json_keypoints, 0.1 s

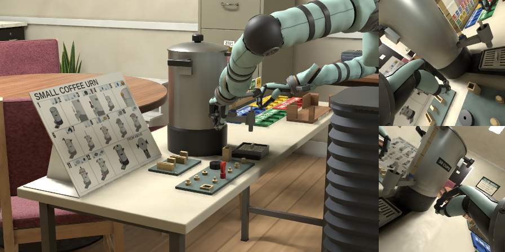R 451 -93 132, 38 38 -84, 86 18 48, 0, tips 11 37 105, 21 40 102, 2 41 103. L 472 198 129, 11 -16 -98, -85 50 -18, 3, tips 12 -28 105, 13 -50 106, 6 -37 56. Base. Camera -286 1744 548, 47 -85 -24, -88 -48 0
{"right": {"points": [404.9, -138.5, 232.8, 442.5, -95.2, 126.9, 459.7, -91.5, 136.4], "thumb": [10.8, 37.0, 104.5], "index": [20.6, 39.6, 101.9], "middle": [2.3, 41.3, 103.2]}, "left": {"points": [457.9, 217.2, 246.3, 462.0, 203.9, 126.6, 481.3, 192.6, 130.7], "thumb": [12.4, -27.9, 104.9], "index": [13.0, -49.8, 106.3], "middle": [5.6, -36.8, 56.1]}, "base": [0.0, 0.0, 0.000]}

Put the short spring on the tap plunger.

{"right": {"points": [405.1, -138.6, 232.9, 442.7, -95.3, 127.0, 459.9, -91.7, 136.5], "thumb": [10.7, 35.6, 104.3], "index": [21.0, 39.4, 101.1], "middle": [2.8, 41.0, 102.8]}, "left": {"points": [457.2, 192.0, 263.4, 450.6, 156.2, 148.6, 468.8, 148.5, 151.7], "thumb": [13.4, -35.8, 102.9], "index": [14.0, -41.8, 104.0], "middle": [5.6, -36.6, 56.4]}}
